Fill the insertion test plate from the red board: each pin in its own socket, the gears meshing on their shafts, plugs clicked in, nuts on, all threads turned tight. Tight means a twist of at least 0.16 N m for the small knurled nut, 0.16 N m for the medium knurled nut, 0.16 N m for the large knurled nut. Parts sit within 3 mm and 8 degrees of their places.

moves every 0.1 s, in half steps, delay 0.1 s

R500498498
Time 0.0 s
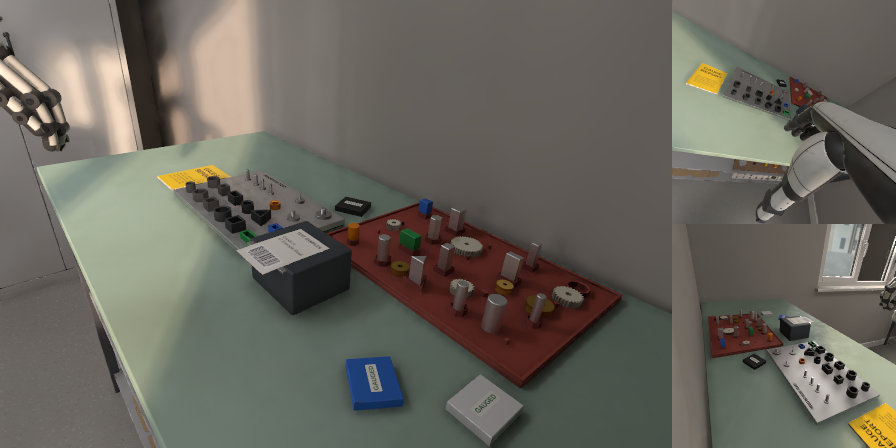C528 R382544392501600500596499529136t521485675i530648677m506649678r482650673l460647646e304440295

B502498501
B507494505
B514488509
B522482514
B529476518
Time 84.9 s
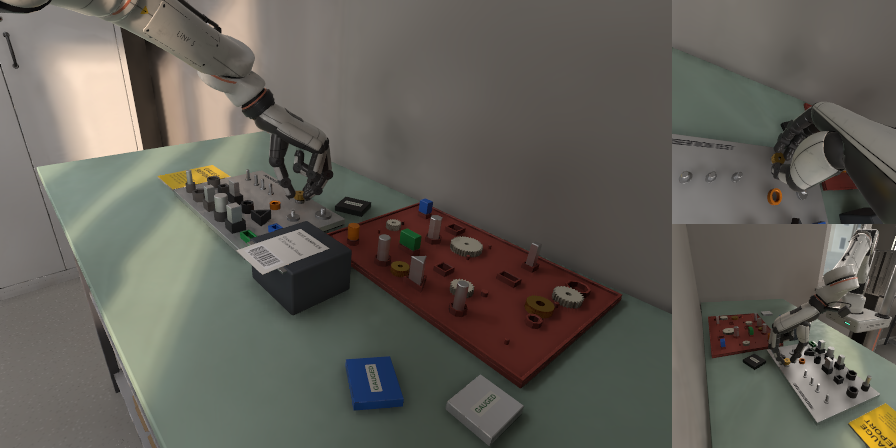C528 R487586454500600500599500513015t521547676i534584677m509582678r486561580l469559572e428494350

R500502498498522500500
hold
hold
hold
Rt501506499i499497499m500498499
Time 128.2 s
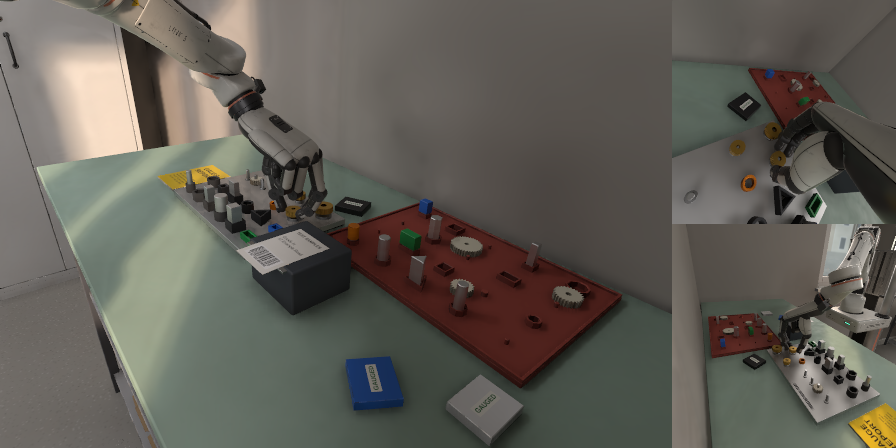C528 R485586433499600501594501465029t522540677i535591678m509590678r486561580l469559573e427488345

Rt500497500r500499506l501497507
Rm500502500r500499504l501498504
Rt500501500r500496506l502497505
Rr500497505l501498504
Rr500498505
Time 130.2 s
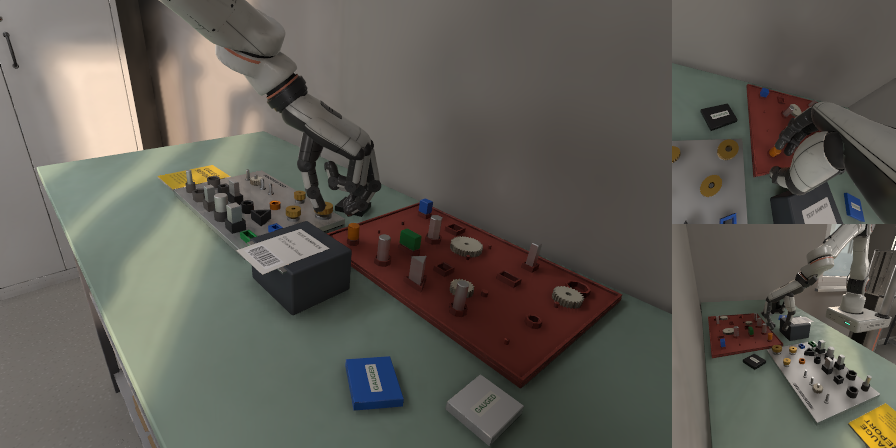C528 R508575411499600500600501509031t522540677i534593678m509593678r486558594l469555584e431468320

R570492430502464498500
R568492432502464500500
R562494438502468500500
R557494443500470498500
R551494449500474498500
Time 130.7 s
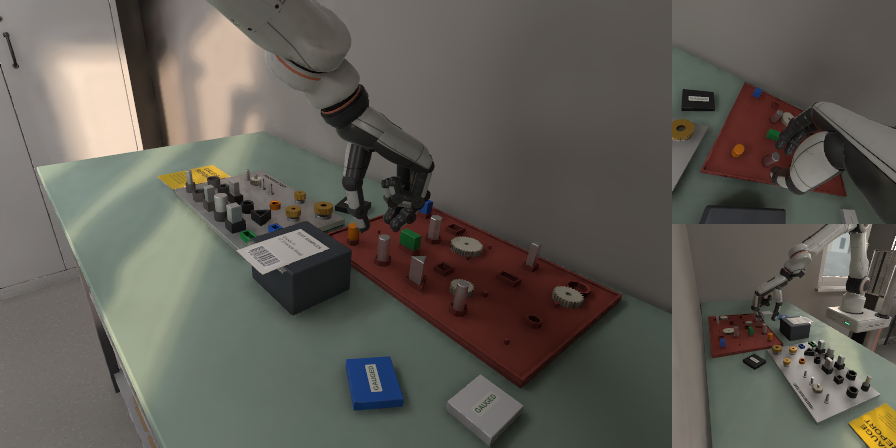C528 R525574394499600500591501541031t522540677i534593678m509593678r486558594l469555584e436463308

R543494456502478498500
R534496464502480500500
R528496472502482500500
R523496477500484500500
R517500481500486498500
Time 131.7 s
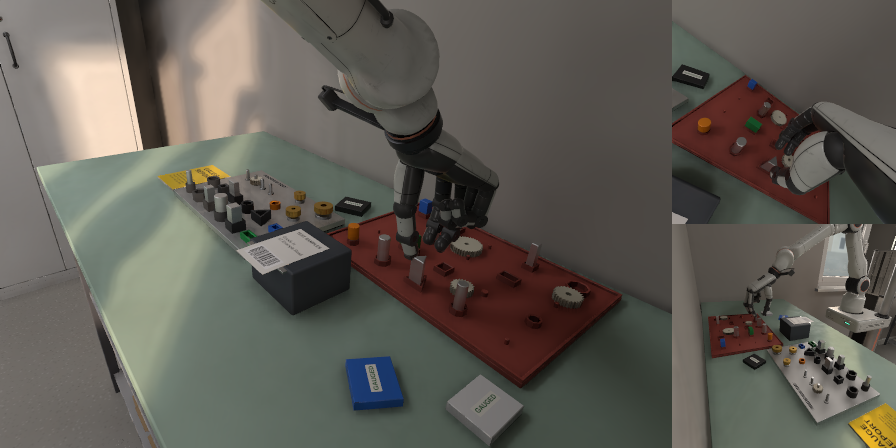C528 R538575382500600500580500560031t522540677i534593678m509593678r486558594l469555584e442464302

R498496500500500500500
hold
R498498498
R498502498t500503500i500497500m500498500
R498510498t500505500i500495500m500495500
R498522498t500505500i500495500
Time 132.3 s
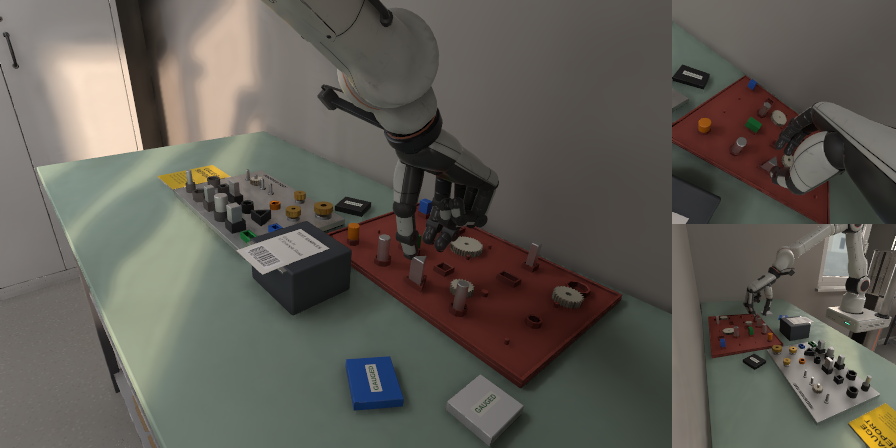C528 R538575382500600500580500560030t522541677i534592678m509592678r486558594l469555584e442464303

R498526498t500505500i500495500m500495500
R498526498t500505500i500495500m500495500
R498524498t500505500i500495500m500495500
R498520498t499505500i500495500m500495500
R498512498t499505500i500495500m500495500
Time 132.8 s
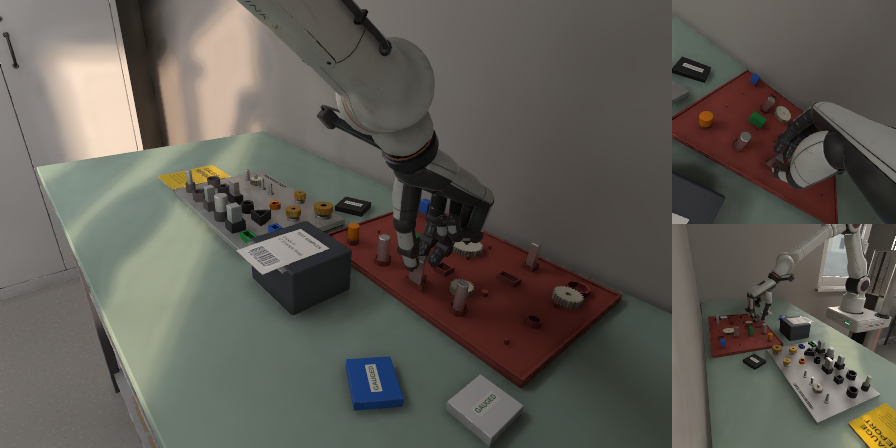C528 R538582382500600500580500560013t522549677i534584678m509584678r486558594l469555584e444465304

Rt500505500i500494500m500495500
Rt500500499i500494500m500498500
Rt500502499
Rt501509497i499497498m500497498r500500499
Rt502515496i498497497m499495497r500500496l501501496
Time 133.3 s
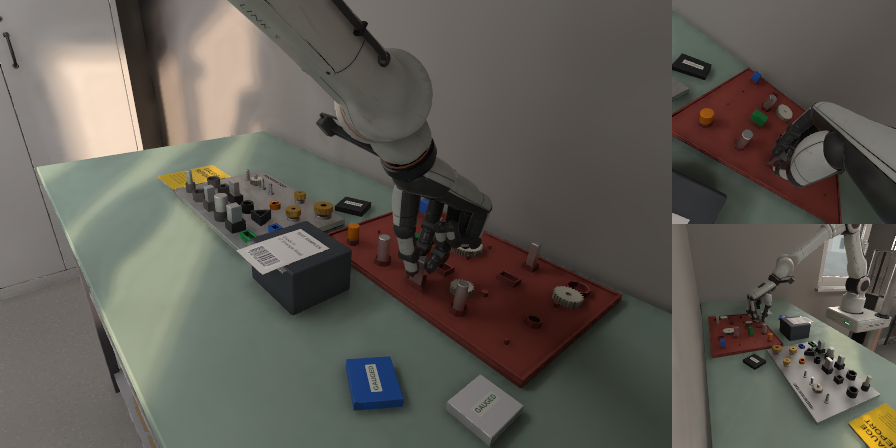C528 R538584382500600500580500560006t521551677i534577679m509579678r486558594l469555584e445466305

hold
Rt501511497i499494498r500500496l501501496
Ri499493498r500500496l501501497
Rt501510497m500495498r500500496l501501497
Rt501511497r500501496l500501497
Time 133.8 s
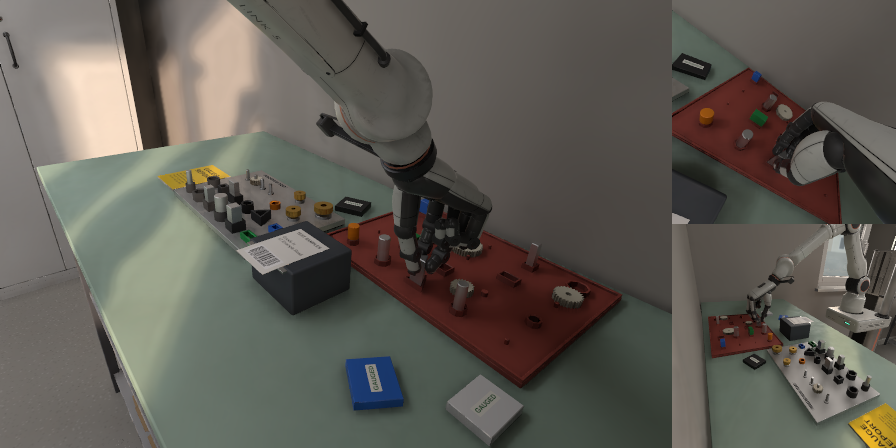C528 R538584382500600500580500560002t521555676i534578678m508578677r486557588l470557579e445466305

Rr500501496l500501497
Ri498493498r499501496l500501497
Rt501512496r499501496l500501497
Rm500494498
Rr500502498
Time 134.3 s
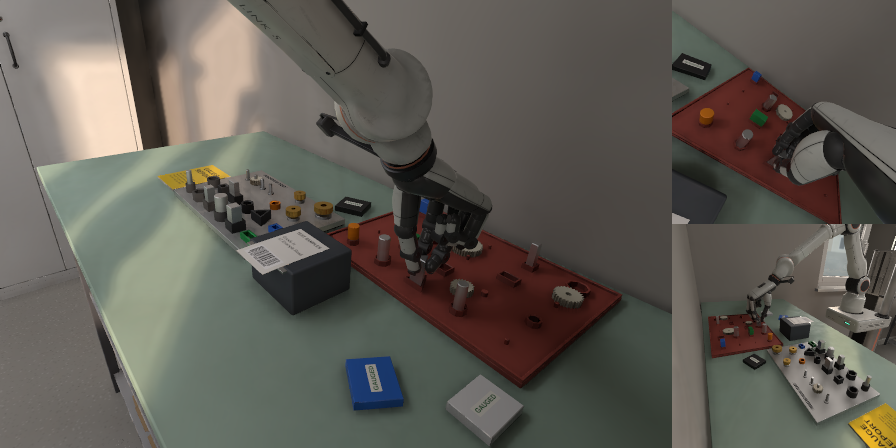C528 R538584382500600500580500560002t521556676i534578678m508579677r486559581l469559573e445466305

R498488498i498492497m500494497l500501499
R498470498t501513496r500502499
R492452504
R481438513m500494497
R460442526t502514495
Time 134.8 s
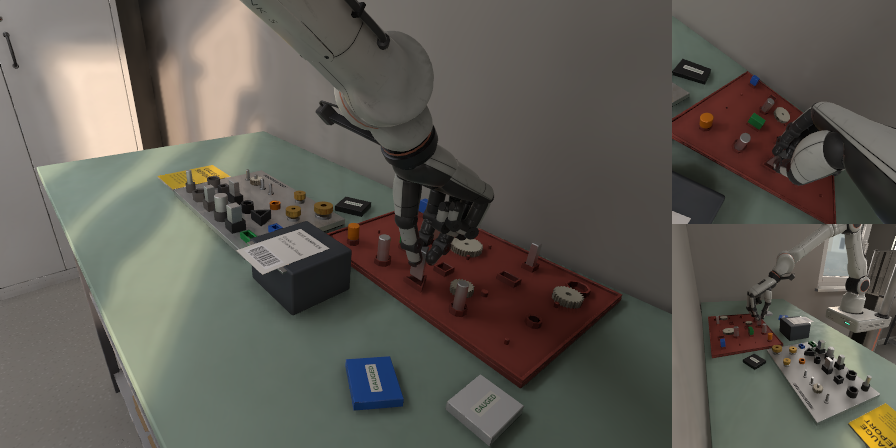C528 R536577382500600500580500560001t521555676i534578678m509578677r486561580l469560572e441463302

R437458540500498500500
R421480551
R414494557
R410500561500498502500
R408504559
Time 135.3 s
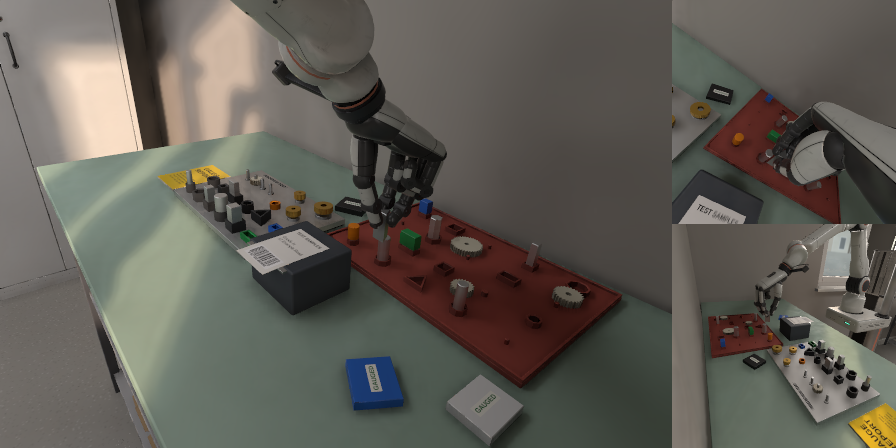C528 R518570395501600500579499561001t522556676i534578678m509578677r486561580l469560572e431460303

R410504559
R410502559
R408502559
R408502559500498502500
R410504559
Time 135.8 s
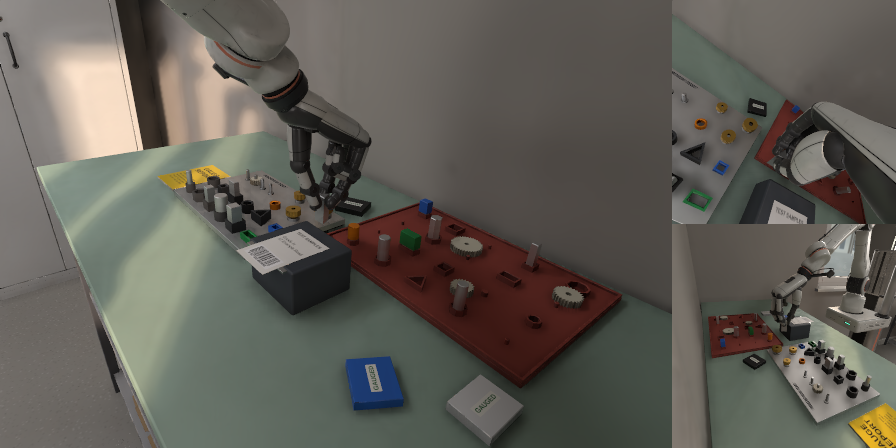C528 R496571410500600500579500561001t522556676i534578678m509578677r486561580l469560572e426460307

R415504555
R421504551
R429502546502498500500
R444508535
R461514522
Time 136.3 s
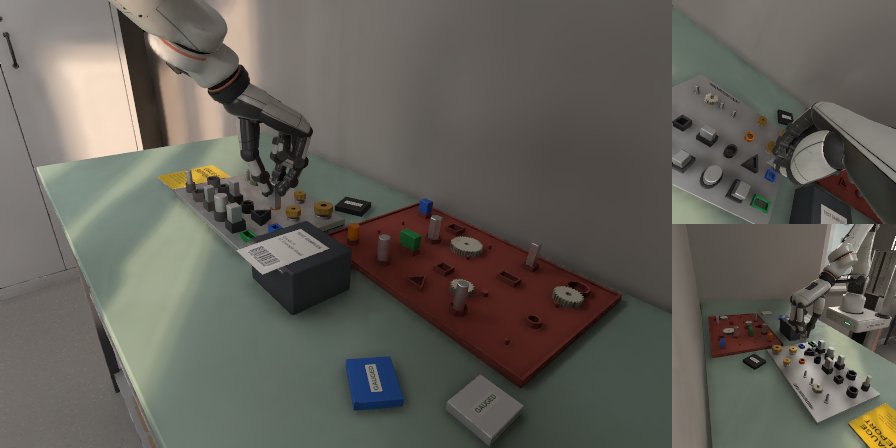C528 R474572426500600500579500562001t522556676i534578678m509578677r486561580l469560572e421462314

R479512513
R492506504
hold
hold
hold
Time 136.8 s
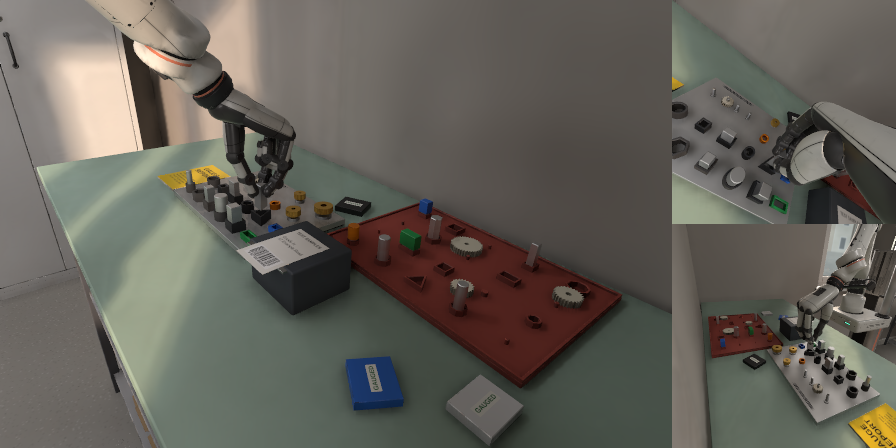C528 R469575430500600500578500562001t522556676i534578678m509578677r486561580l469560572e420464317

hold
R498504496502500498500
R496508494504500496500
R494510494504500496500
R496510494
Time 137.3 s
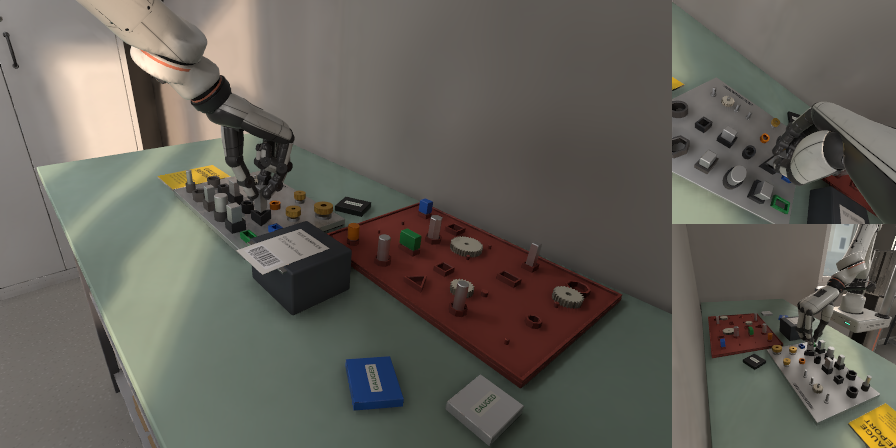C528 R468577429502600503578497562001t522556676i534578678m509578677r486561580l469560572e420463317

R500516498
R500520498
R500518496i497491496
R500514496
R500508498
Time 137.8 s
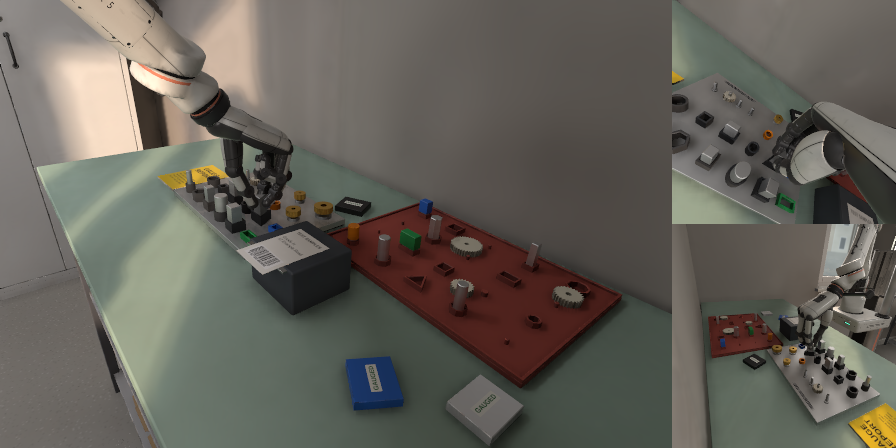C528 R468582429502600503578497562001t522556676i534578678m509578677r486561580l469560572e420464319

R500506498
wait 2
Rt501507498i499496499m500497499
Rt500499500i500499500m500499500
Ri500501500m500501500
Rt500499500i500502500m500502500
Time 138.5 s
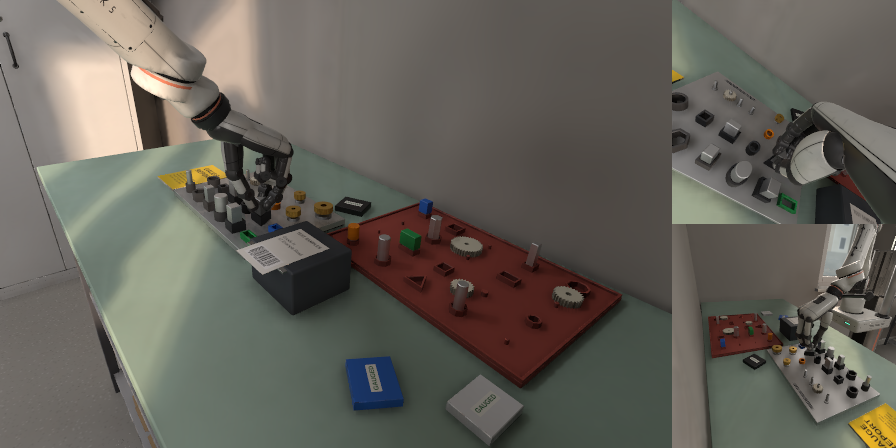C528 R468582429502600503578497562003t522555676i534579678m509578677r486561580l469560572e420465319

Rt500499500i500502500m500503500
Rt500498500i500502500m500503500
Rt500494500i499505499m500506500r500497504l501498504
Rt500495500i499505499m500506500r500495505l500498504
Rm500503501r500498508l501497507
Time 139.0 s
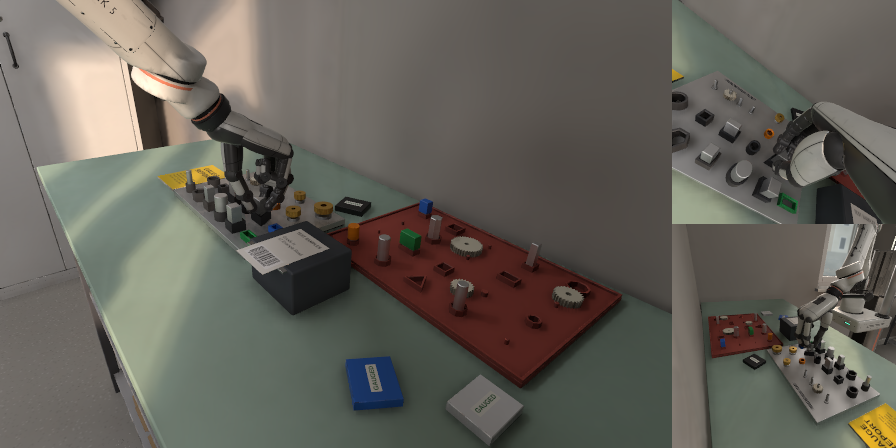C528 R468583429502600503578497562011t521551676i534583678m509583677r486560581l469559573e420465319

Ri500500501r500499505l500499505
Rr500499504l500501504
Rr500500503l500500502
Rr500500503l501500502
Rr500500503
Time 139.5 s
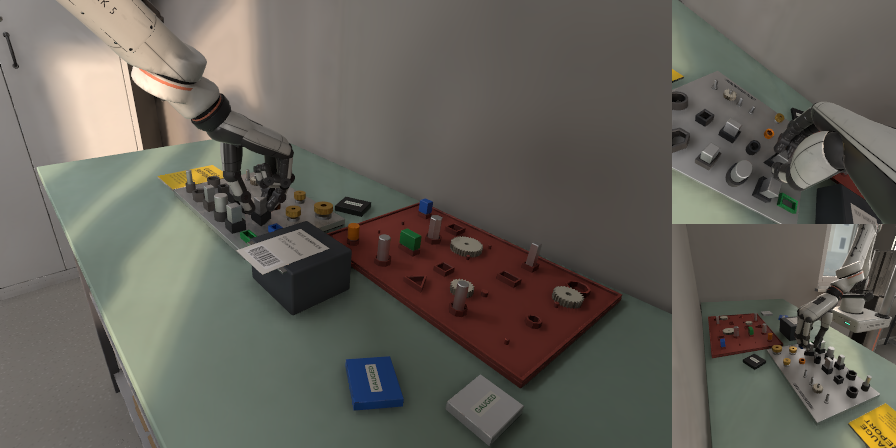C528 R468583429502600503578497562017t521548676i533585678m509586678r486557590l469557581e420465319

R498490498r500500503l501500502
R498474498r500501502l500499502
R500464498
R500464496l500499501
R500472496
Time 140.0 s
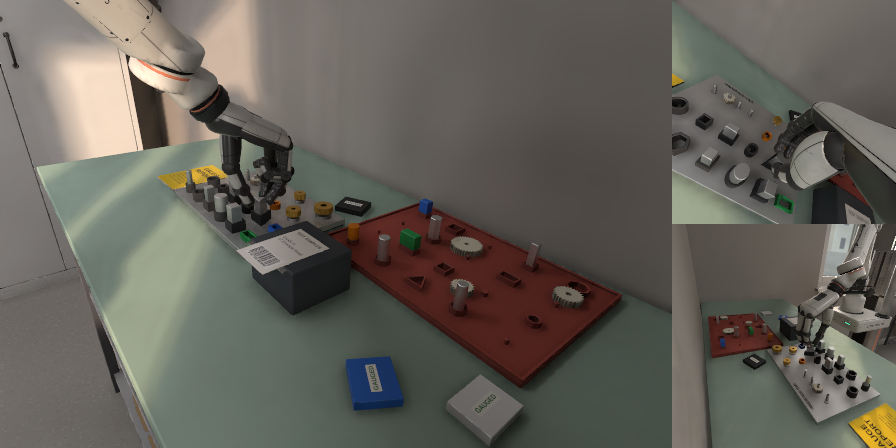C528 R468578429502600503578496562017t521548676i533585678m509586678r486557594l469556584e420463316

hold
Rl501500500
hold
hold
R508482494t500494500i500506500m500505500
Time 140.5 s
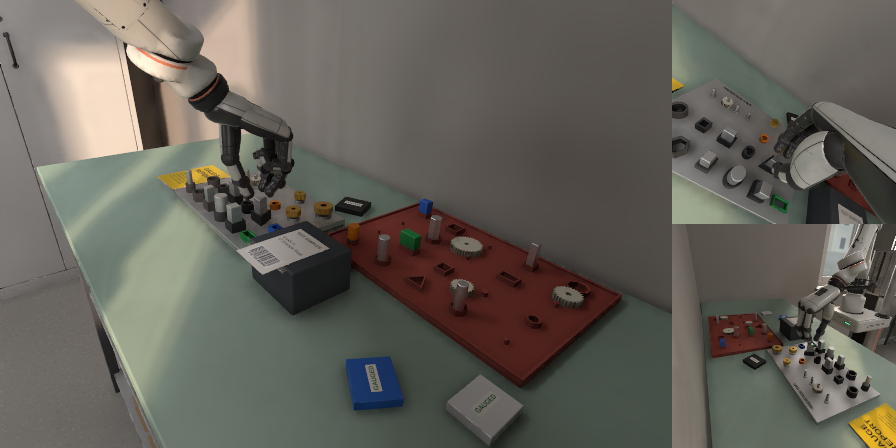C528 R468575429502600503578497562017t521548676i533585678m509586678r486557594l470556584e419463316

R517470489500498500500t500489500i500511500m500511500
R529472482500490500500t500489500i500511500m500511500
R538486474500482500500m500506500
R548494469500478502500
R552496467500478502500
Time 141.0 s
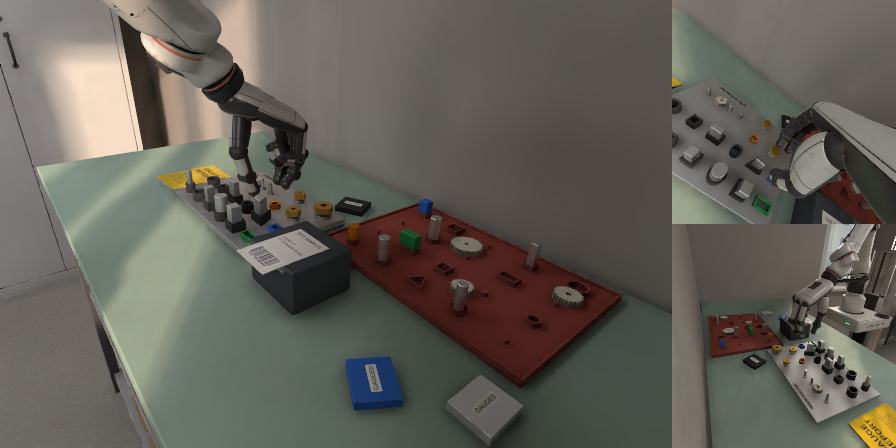C528 R476571424502600502570497571041t521535676i533597678m509597678r486557594l470556584e422461310

R550496469500480500500
R544498473502482500500
R540498474502484500500
R540498474500486500500
R537496476500486500500
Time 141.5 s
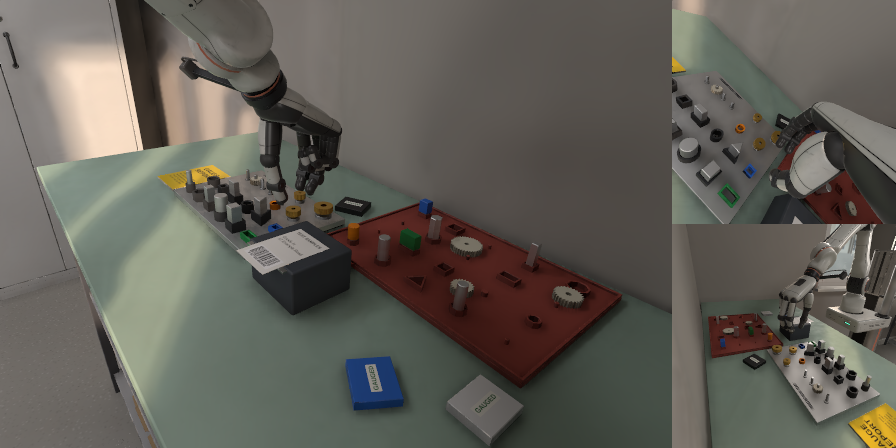C528 R488571417501600502558498582041t521535676i533598678m509597678r486557594l470556584e426460307

R535498476500486500500
R535498476500486500500
R535498476500486500500
R538498474500484500500
R542498472500482500500
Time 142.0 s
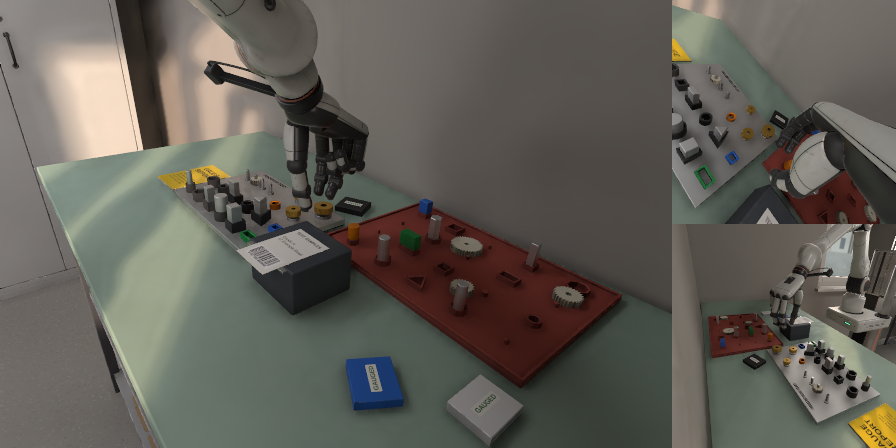C528 R497571412501600502547498588041t521535676i533598678m509597678r486557594l470556584e430461306

R548498471500482500500
R552498467500480500500
R558498461500476500500
R565498458500474500500
R577498452500470500500
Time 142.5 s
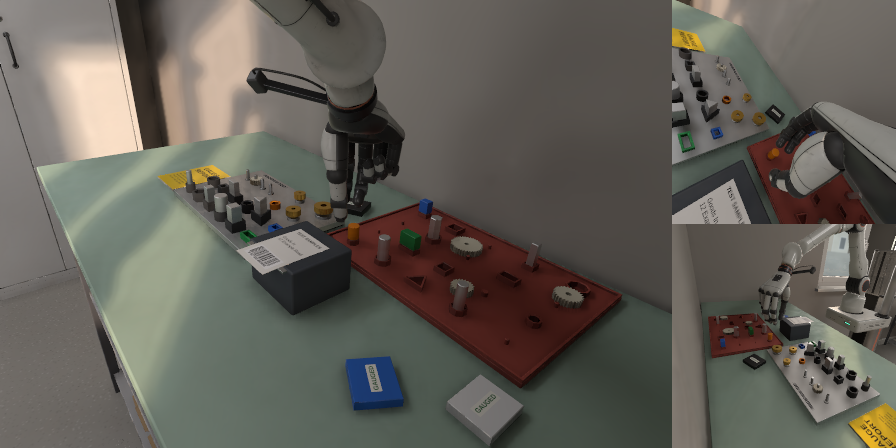C528 R511570404501600502528498596041t521535676i533598678m509597678r486557594l470556584e437463306

R583500449500466502500
R589500445500464502500
R590500443500464500500
R587498445498466500500
R583500449498466500500
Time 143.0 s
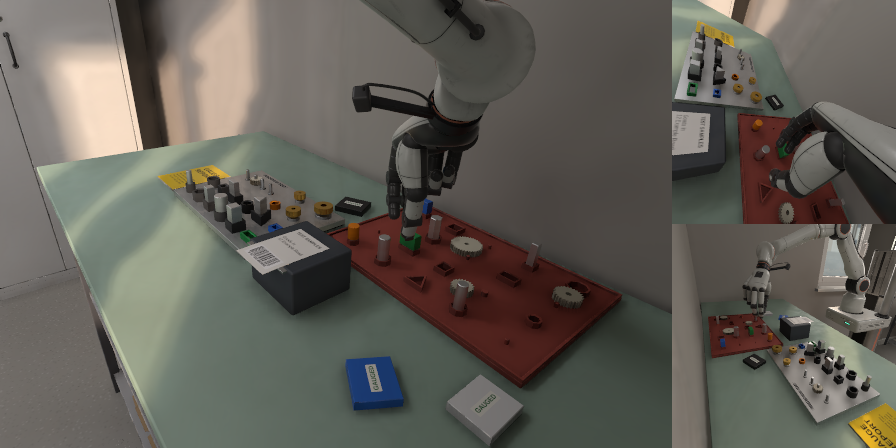C528 R537570388500600501493499600041t521535676i533598678m509597678r486557594l470556584e459475306

R567502458498466500500
R552504467498468500500
R546508473498476500500
R544516473498486500500
R531522478
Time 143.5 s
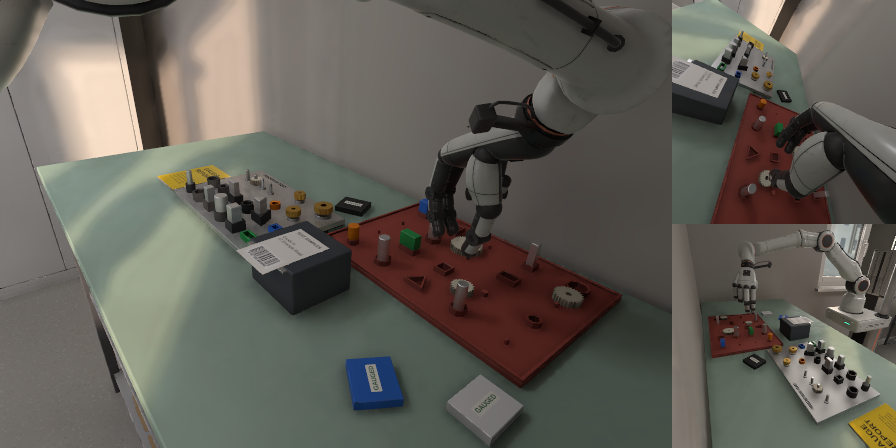C528 R552572379500600501468499595041t521535676i533598678m509597678r486557594l470556584e475491308

R521526485
R508518494
hold
hold
hold
